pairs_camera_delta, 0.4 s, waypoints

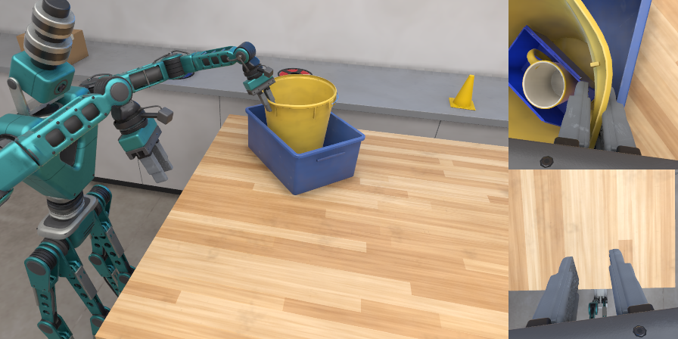R -211 4 885, 36 78 51, -9 57 -82, 33. L 60 -226 1379, 44 80 41, -82 55 -18, 13. Camera 871, 1 -82 -58

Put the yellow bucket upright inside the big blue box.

R: position x=-1 y=+0 z=-1 rotation rx=+0.0 ry=+0.0 rz=-0.1 | L: position x=-1 y=+12 z=+9 rotation rx=+0.9 ry=+1.2 rz=-1.7 grip=-13
